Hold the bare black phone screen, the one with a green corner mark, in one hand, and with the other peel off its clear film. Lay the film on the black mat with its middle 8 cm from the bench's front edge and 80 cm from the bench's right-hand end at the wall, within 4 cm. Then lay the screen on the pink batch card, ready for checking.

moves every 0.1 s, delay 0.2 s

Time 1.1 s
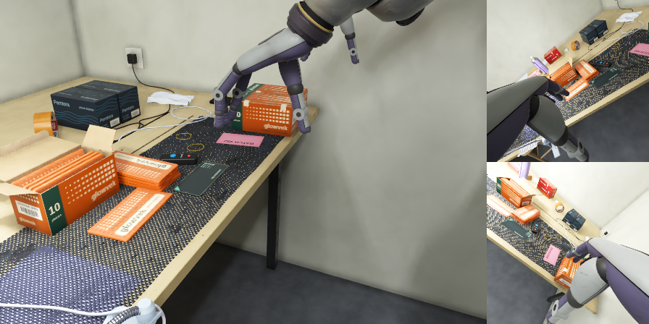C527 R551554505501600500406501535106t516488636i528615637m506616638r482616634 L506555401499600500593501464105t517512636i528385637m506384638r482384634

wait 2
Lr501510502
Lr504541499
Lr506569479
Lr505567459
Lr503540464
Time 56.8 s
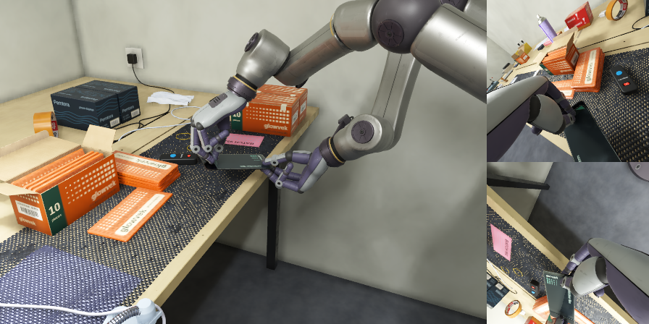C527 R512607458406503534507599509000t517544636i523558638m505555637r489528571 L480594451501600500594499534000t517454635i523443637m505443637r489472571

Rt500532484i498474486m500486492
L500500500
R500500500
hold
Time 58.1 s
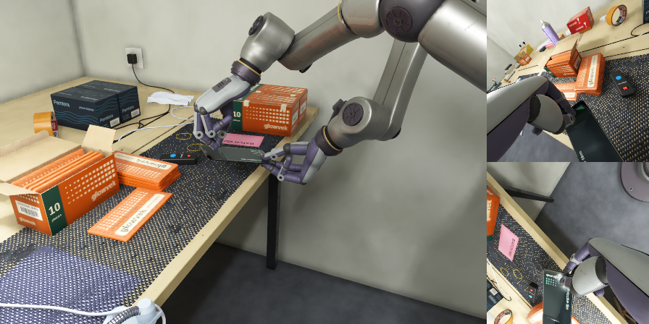C527 R512603458407516534522596515000t518544636i523560638m506554638r489528571 L482587452501600500594499534000t517454635i523443637m506443637r489472571

hold
hold
L502496501
L504494501t504467482m500517489
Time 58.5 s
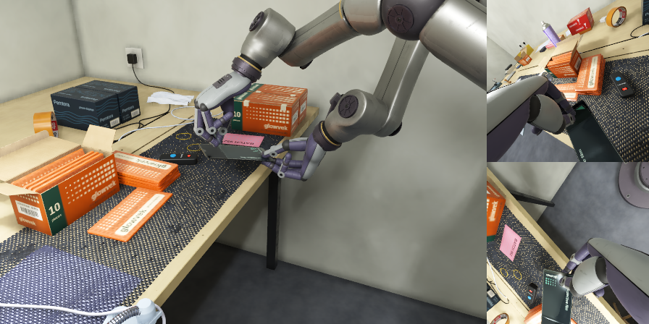C527 R512601458408519534526595516000t518544636i523560638m506554637r489528571 L482585452501600500594499534000t517454635i523443637m505443637r489472571

Rt496532484m500488493 L506492502
L507490503
L509489504
L510489503
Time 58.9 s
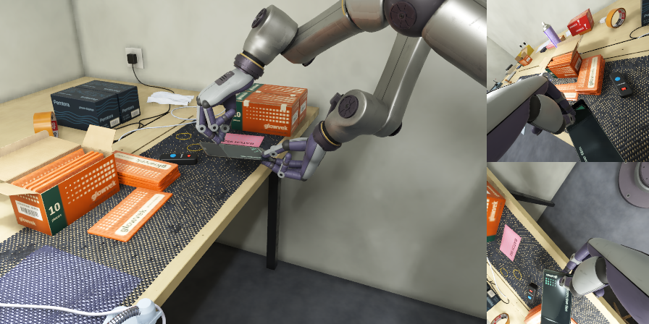C527 R512601458408519534526595516000t519544636i523560638m505554637r489528571 L484583453501600500594499534000t517454635i523443637m506443637r489472571

L511488503
R501502500500500499500 L511488504
R501503501500500500500 L511488505
R501504501499500501500t495532484i498472486m500490493 L511487505
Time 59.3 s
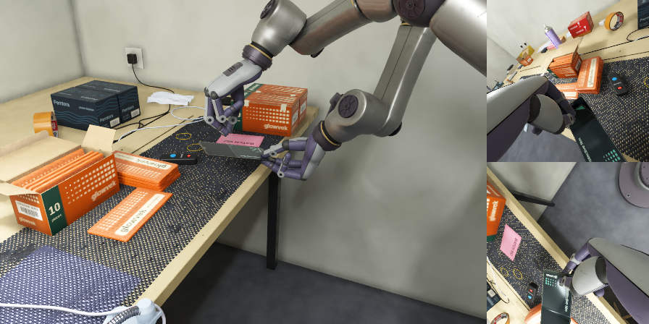C527 R512601458408519534526595516000t519544636i523560638m505553637r489528571 L488579454501600500594499534000t517454635i523443637m506443637r489472571

R502505500499500502500i497471485 L511486504
R502505500499500502500 L512486504
R502506500498500501500t494533483i497470484m500491494 L511486504
R502506500498500501500 L510486503
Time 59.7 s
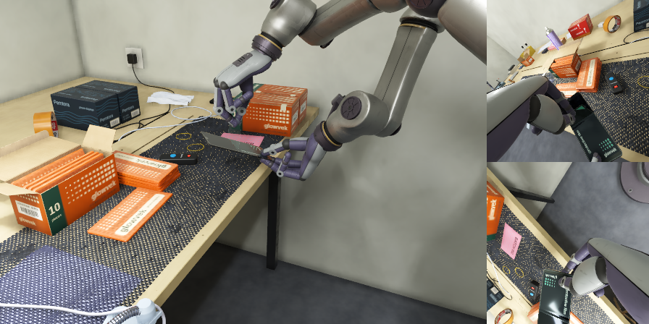C527 R512601458407515534521597515000t520543636i523561639m505553637r489528571 L493575456501600500594499534000t517454635i523443637m506443637r489472571

R502507501499500500500t492534483i497471485m500493495 L508486502
R502508501500501498500 L506487502
L504488502
R501508500t491536482i497469484m500493496 L502489501t504468483i498520490m500518488
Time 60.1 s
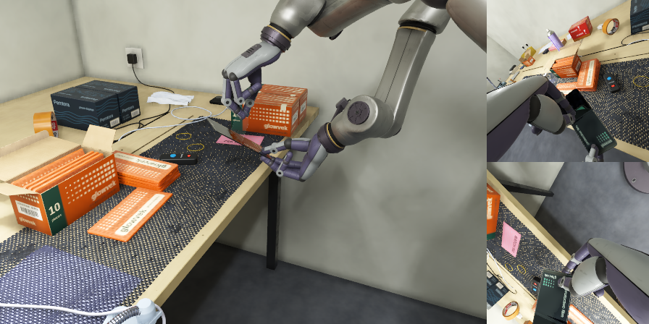C527 R512600458406509533513598513000t521542637i523562639m505552637r489528571 L497571458501600500594499534000t517453635i523443637m505443637r489472571

R501508500500500495500t501540479i498475488m500486489
L501493500
hold
Rm500490493
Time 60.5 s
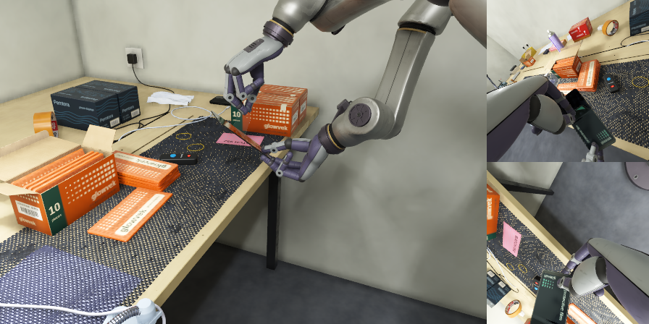C527 R512600458406507534512598513000t522540637i523563639m505552636r489528571 L498569458501600500594499534000t517454635i523443637m505443637r489472571

Rt496539480i498474488m500491495 L500497500i498521489m500516490
L500500500
L500505499
L499509499
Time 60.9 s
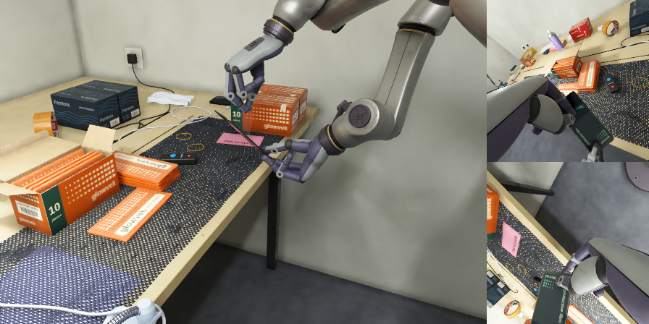C527 R512600458406508534513598513000t526541637i523563639m506549633r489528571 L499568458501600500594499535000t517454636i523442638m506444636r489472571

L498513499
Rt495538480m500492495 L499516499
L500517499
L502515500
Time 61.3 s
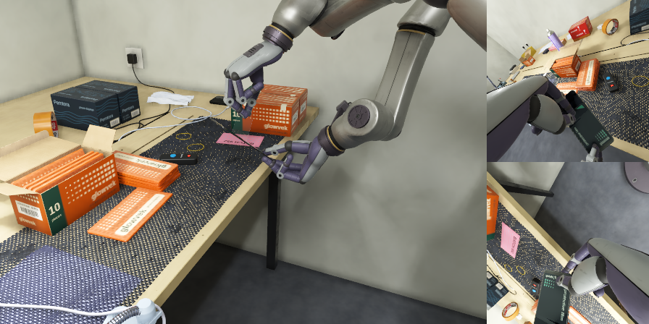C527 R512601458406509534514598513000t525543637i523562639m506548634r489528571 L498571458500600500594499535000t517454636i523443637m505444636r489472571

L504514500
Ri498478489m500490493 L506510501
L507506502
L508502503
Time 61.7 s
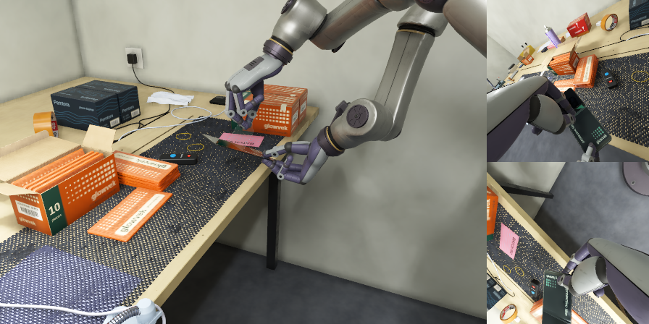C527 R512602458406511534516598513000t524544636i523560638m506550634r489528571 L498578458501600500594499535000t517454636i523443637m505445636r489472571

L508499502
Lm500515491
hold
hold
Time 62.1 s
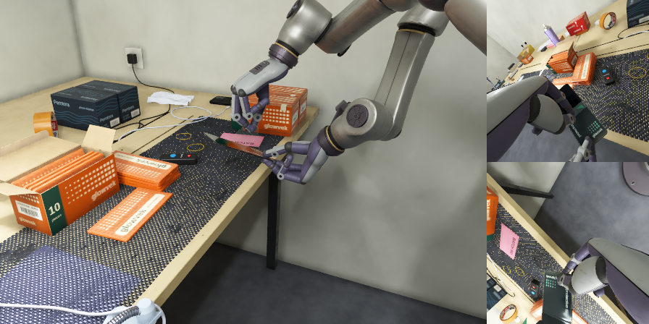C527 R512602458406511534516598513000t524544636i523560638m505550634r489528571 L502580459501600500594499535000t517454636i523443637m506445636r489472571

R499500501499500498500 L501502500
R499500501500500497500 L502505500
R499500501501500496500 L502506500
R499500500501500495500 L502506500
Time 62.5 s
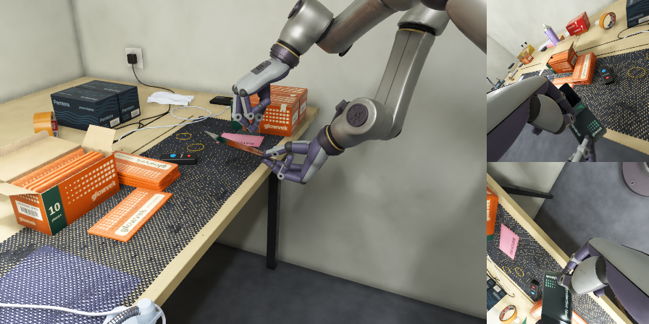C527 R512602458407512534517598513000t524544636i523560638m506550634r489528571 L502580460501600500594499535000t517454636i523442637m506445636r489472571

R499499500501500495500t495535481 L503506501
R498499500501500495500 L503506500
R498500500501500495500 L503505500
R498500500501500496500 L503504500
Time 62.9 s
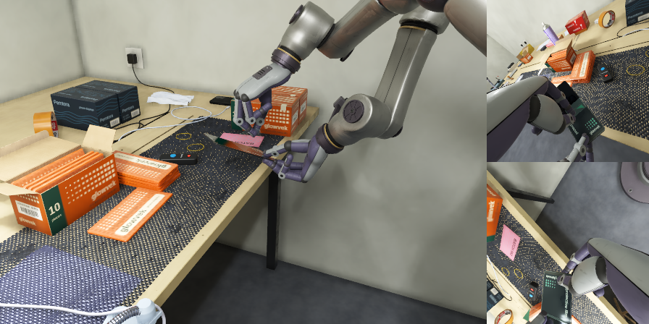C527 R513602458407516534522596515000t524544636i523561638m505550634r489528571 L503583460501600500594499535000t517454635i523442638m505444636r489472571

R498500501500500497500 L504503501t502468484i498522489m500515491
R498500501500500497500 L504503501
hold
hold
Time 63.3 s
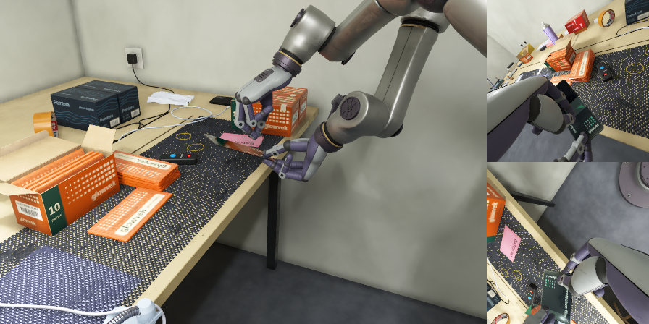C527 R513602458408519534526595516000t524545636i523561638m505550634r489528571 L504584460500600500594500535000t517453636i523442638m506444636r489472571

hold
L499499499500498500500
R497501501500499498500 L496499497500497499500
R497501501500498497500 L492500494500495499500
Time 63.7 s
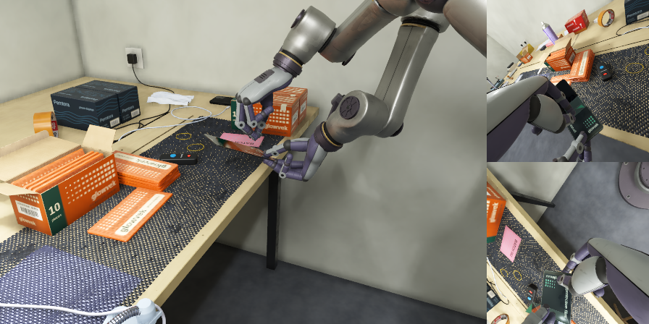C527 R513602458408519534526595517000t524545636i523561638m505550634r489528571 L504585460500600500594500535000t517453636i523442638m506444636r489472571

R498501502500496497500 L489500492500492499500
R499502503501494496500 L487502491501490498500
R500503503502492495500 L488505490501488498500
R499504503502490494500 L490508489501486498500
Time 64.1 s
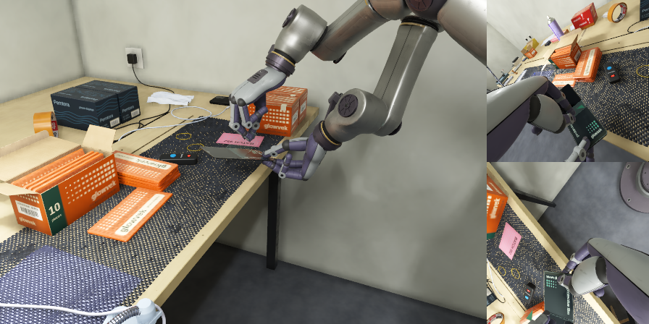C527 R512602458407522530528594519000t523545636i523560638m505551635r489528571 L500585458502600501590498543000t517454636i523442638m506444636r489472571

R499504504502489494500 L493509490502486497500
R500504505503488494500 L495510490502486497500
R500504504504487494500 L499510491502486497500
R499505504504487494500 L501509492502486498500
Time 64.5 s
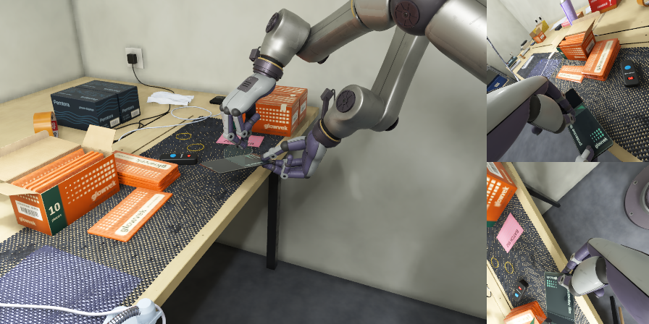C527 R512604459405528516532590528000t523545636i523560638m505551635r489528571 L496588453506600504579493561000t517454636i523443637m506444636r489472571

R499505504503487495500 L502508493502486498500
R499504504501488498500 L503507494503487498500
R500505504500488499500 L503505495503488498500
R500505504500489499500 L503504495502489498500
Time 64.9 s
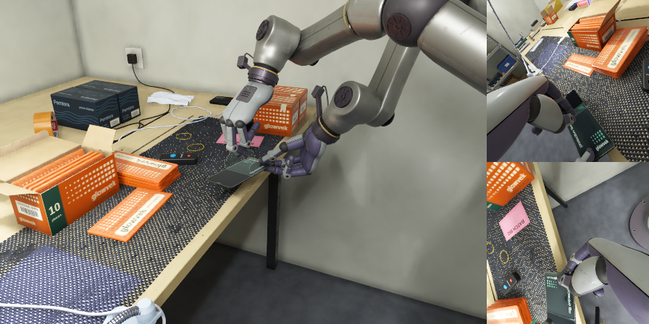C527 R511606459406535501532586539000t523545636i523560638m505551635r489528571 L497592450508599508566489574000t517454636i523443637m505444636r489472571

R499504503500491500500 L503504496502491498500
R499502502500493500500t495534482i498478490m500487492 L503503497502492499500
R500502502499495500500 L502502498501494500500
hold
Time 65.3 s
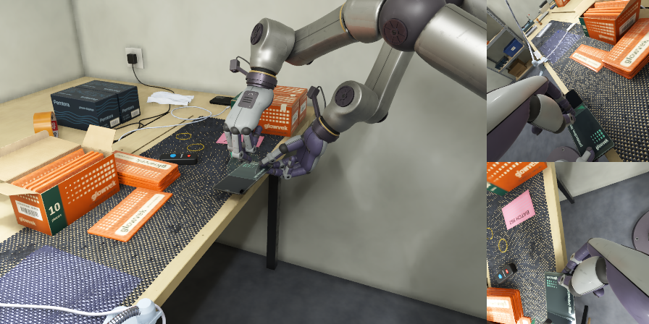C527 R511608460408535484525586545000t523545636i523560638m506551635r489528571 L498594448509599514552483584000t517454636i523443637m505444636r489472571

hold
hold
L500500500
hold
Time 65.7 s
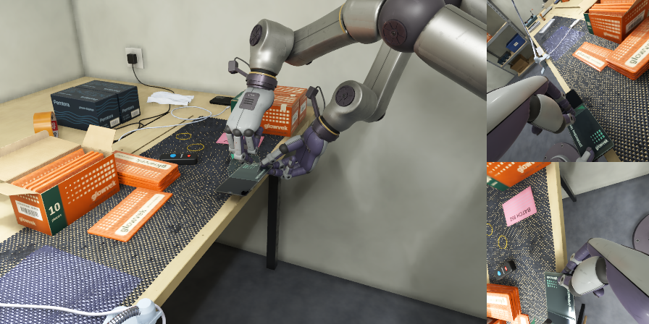C527 R511609460408535480523586545000t523545636i523559638m506551635r489528571 L499594448509599515548483586000t517454636i523443637m505444636r489472571

R500502500500502500500 L500501500501501501500
R500503500501503501500 L500502500502502502500
R500504499502504502500 L500504500502503503500
R500506499502505503500 L500505501502504503500
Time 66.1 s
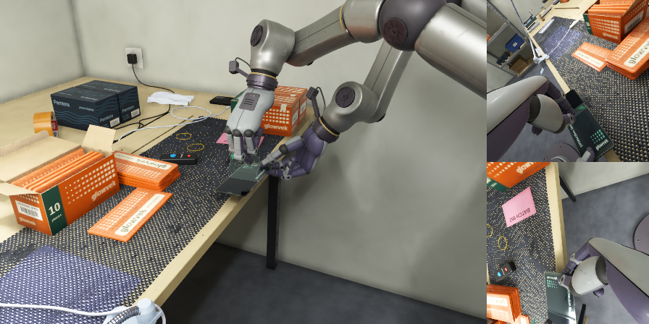C527 R511609460408534482523586545000t523545636i523559638m505551635r489528571 L498594448508598515550483585000t517454636i523443637m506444636r489472571

R500507499501505503500 L500505501502504504500
R500506499501505503500 L500505500502504504500
R500506499501504502500 L500505500502504503500
R500506499501504502500 L500505500502503502500
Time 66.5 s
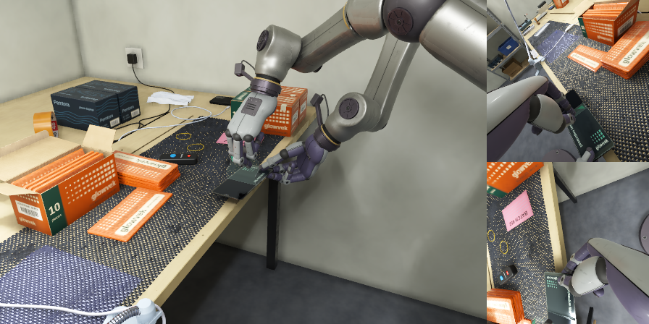C527 R511611460405530488522586546000t523545636i523559638m505551635r489528571 L498597449504598518556483581000t517454636i523443637m505444636r489472571

R500506499501503502500 L500506500501503502500
R500506499501503502500 L500505500501502502500
R499506500 L500505500501501502500
R499506500500502500500 L500505500501501501500
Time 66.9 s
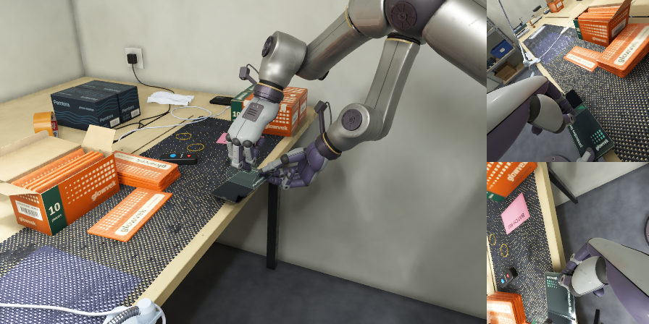C527 R511614460404527493521586547000t523545636i523559638m506551635r489528571 L498599449502598519560484578000t517454636i523443637m506444636r489472571

R500506501 L501506500t501468483i498522488m500514491
R500505500 L501506500
R500506500 L500506500
R500506500 L500506500
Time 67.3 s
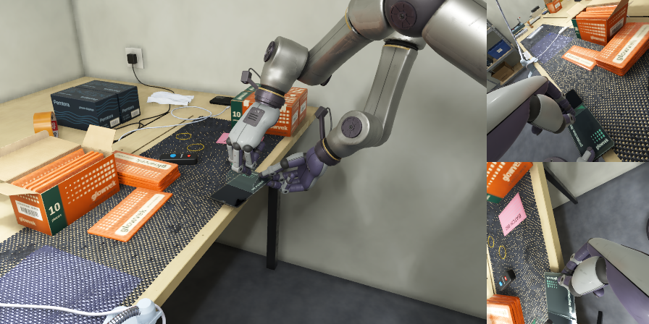C527 R511616460404526495521586547000t523545636i523559638m506551635r489528571 L498601449501598520561483577000t517454636i523443637m505444636r489472571

R500505501 L500505500
R500504500t496535482i498480491m500486491 L500503500
R500500500 L500498500
hold
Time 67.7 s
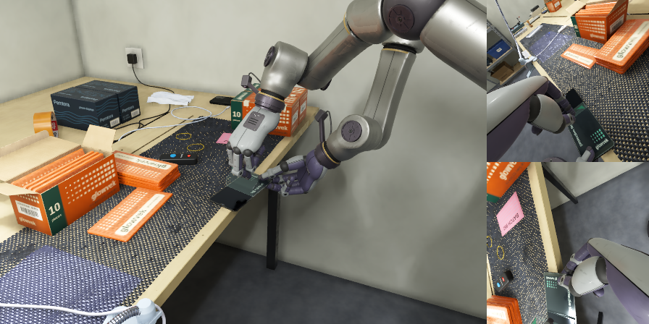C527 R511618460403526495520586547000t523544636i523559638m506551635r489528571 L498604449501598520561483577000t517454636i523443637m506444636r489472571

L500499500
hold
R500500500
hold
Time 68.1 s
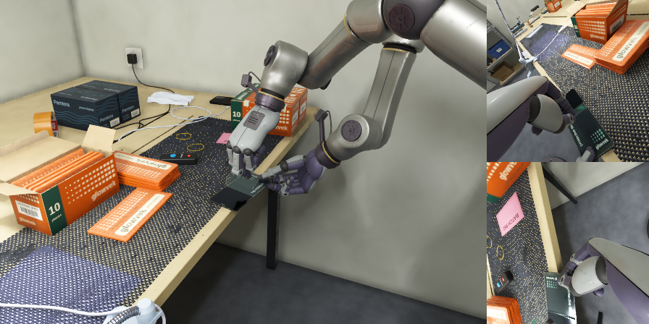C527 R511618460404526495521586547000t523544636i523559638m505551635r489528571 L498603449501598520561483577000t517454636i523443637m505444636r489472571

R500500500500500500500t497519493i499490496m500493496
Rt500499500i500499500m500499500 L501500501
Ri500501500m500501500 L501499501
R500500500t499499500i500501500m500502500 L501499502
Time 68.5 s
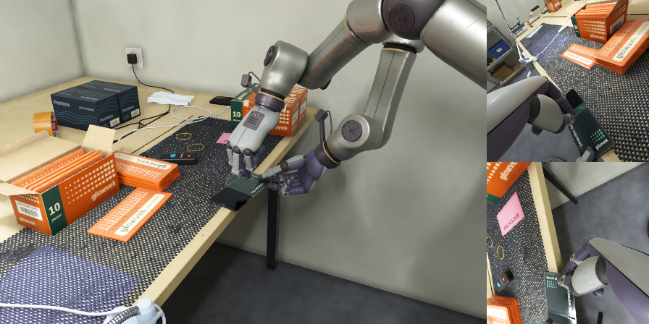C527 R511618460403526495520586548000t523544637i523559638m506552635r489528571 L498603449501598520561483577000t517454636i523443637m506444636r489472571

R502500498499501500500t499499499i500502499m500502499 L502499503
R504500497498502501500t499498499i500502499m500502499 L502499503
R506500494497503503500t496492500i501509500m500512501r500501507 L501499502
R506499490495506505500t495487501i501511500m500519502r500501510
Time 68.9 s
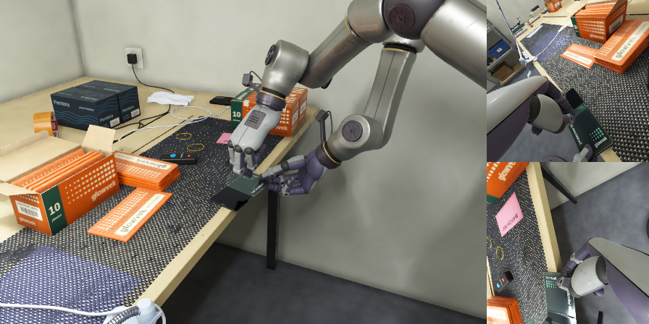C527 R512618460403525496521586546001t523541636i523562638m505555635r489528571 L499603450501598520561483577000t516454636i523443637m505444636r489472571

R506500485493508507500t495491501m500515502r500501512 L500500501500499500500
R506502481492510509500m500507501r500502510 L500500501500498500500
R502502478492511509500i500501500r500502507 L501500500500497500500
R498502476491511509500t499500500 L500500500500497500500
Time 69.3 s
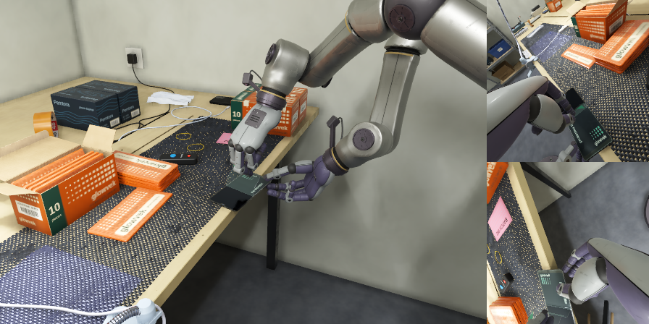C527 R515617455402517504517591537026t518530637i524573638m505572637r489528582 L499603450501598520560483578000t516454636i523443637m506444636r489472571

R495502474491511509500r500501502 L500500500500497500500
R491502475491511509500 L500500500500497500500
R489501475491511509500 L500500500500497501500
R488501478491511509500 L500500501500497501500
